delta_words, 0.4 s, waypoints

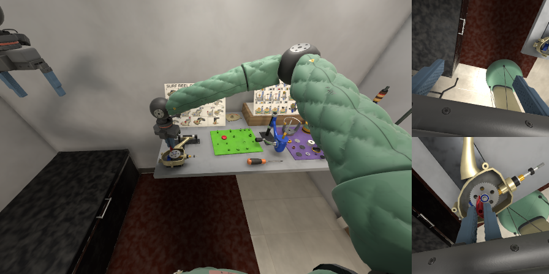R -174 499 507, 3 100 0, 95 -3 -31, 12. L -533 193 438, 0 100 0, 100 0 7, 110. Base. Head -4 41. Camera 1426, 0 66 75, 100 0 0

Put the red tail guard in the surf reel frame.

R left 69 down 26 near 24 ccw 18 close 12 L right 0 B500500500
